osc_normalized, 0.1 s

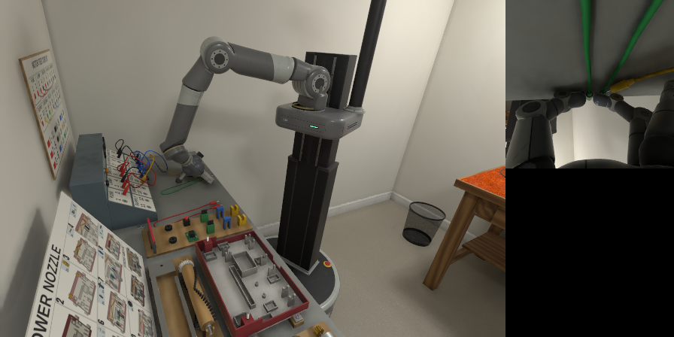R 288 -360 9, -69 -5 -72, -10 -98 16, 10, tips 0 -18 157, 30 125 157, 0 16 159, -30 125 157. Base. Camera 1078 494 609, -73 -54 -43, -62 79 6

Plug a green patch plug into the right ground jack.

[0.000, 0.000, 0.000, 0.000, 0.000, 0.000, 0.94, 0.000, 0.000, 0.000, 0.000, 0.000, 0.000, 0.000, -0.014, 0.001, 0.000, 0.000, 0.000, 0.000, 0.000, 0.000]
